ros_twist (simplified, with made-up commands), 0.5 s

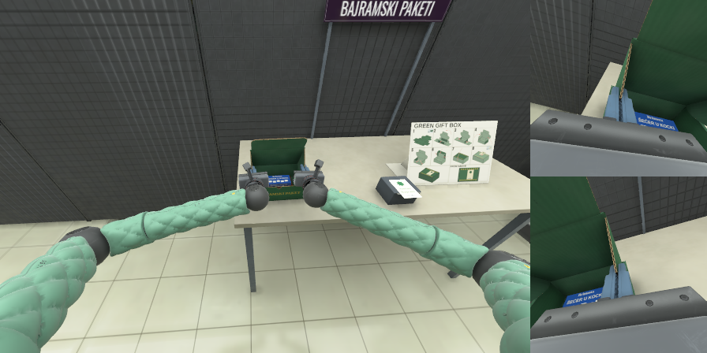R 823 -224 140, 99 -3 -16, -4 -100 -3, 2. L 822 -2 142, 99 5 -16, 6 -100 3, 2. Base. Camera 148 -9 643, 78 -6 -63, -7 -100 0

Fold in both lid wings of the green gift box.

right_twist: {linear: {x: -0.008, y: 0.001, z: -0.015}, angular: {x: 0.01, y: -0.13, z: 0.00}}
right_gripper: {position: 0.000}
left_twist: {linear: {x: -0.007, y: 0.001, z: -0.013}, angular: {x: 0.01, y: -0.13, z: 0.00}}
left_gripper: {position: 0.000}
cmd_vel: {linear: {x: 0.000, y: 0.000}, angular: {z: 0.000}}
